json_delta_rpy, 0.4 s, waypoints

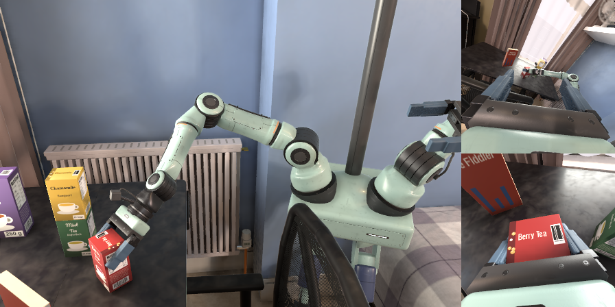R 444 -598 889, 72 -41 -56, -49 -87 0, 83. L 261 88 1252, 29 -96 -7, -90 -29 33, 94. Camera 1016 -91 1530, -85 -26 -45, -29 96 1

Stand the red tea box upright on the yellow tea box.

{"right": {"position": {"x": -31.8, "y": -25.4, "z": 147.9}, "rotation": {"roll": 0.0, "pitch": 0.0, "yaw": -15.0}, "grip": 0.87}, "left": {"position": {"x": -0.2, "y": 0.1, "z": 0.2}}}
